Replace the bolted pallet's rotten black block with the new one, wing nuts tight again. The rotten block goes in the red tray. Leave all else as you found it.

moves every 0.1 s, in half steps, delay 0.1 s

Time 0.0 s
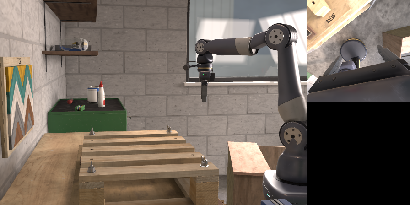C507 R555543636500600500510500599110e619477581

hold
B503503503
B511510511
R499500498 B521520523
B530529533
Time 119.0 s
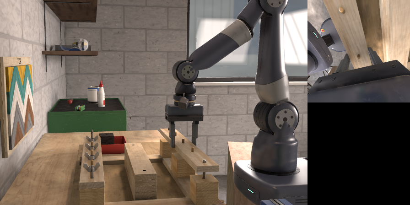C507 R523566516499600500402499482057e587452526

R500520502
R500518502
R500516502
hold
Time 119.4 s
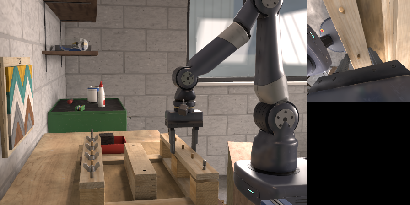C507 R523570516499600500402499482057e583453525

hold
R500502500500500502515
hold
R502502500500500500500
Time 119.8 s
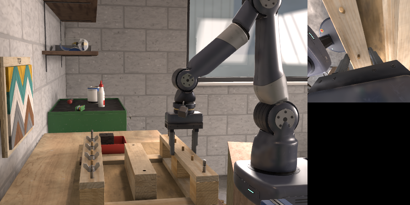C507 R523571516499600500402499482063e582453525

hold
R500496502
R500480502
R500464500
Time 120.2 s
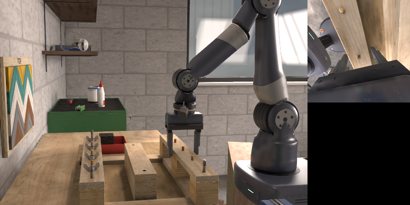C507 R523571516499600501402499482072e584453525

R500458500
R494460500
R470468495
R440478491
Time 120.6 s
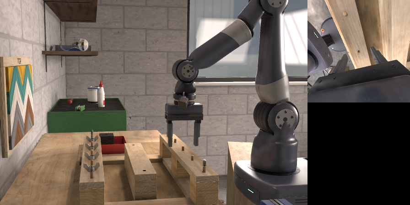C507 R522563515499600501402499482072e588452526

R421490487
R413498488
R413500488
R413500486
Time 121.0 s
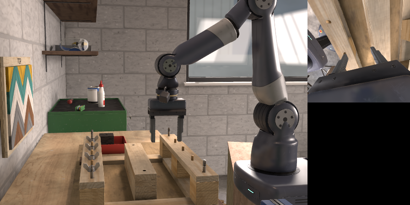C507 R507561513499600501402499482072e577454524

R421502487
R433504489
R462504494
hold
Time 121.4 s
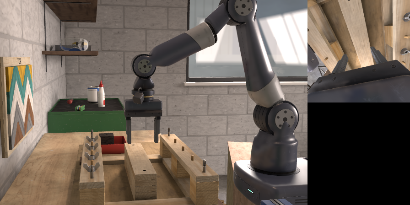C507 R490561510499600501402499482072e562459522

R502498502
R502498502
hold
hold
R500532502
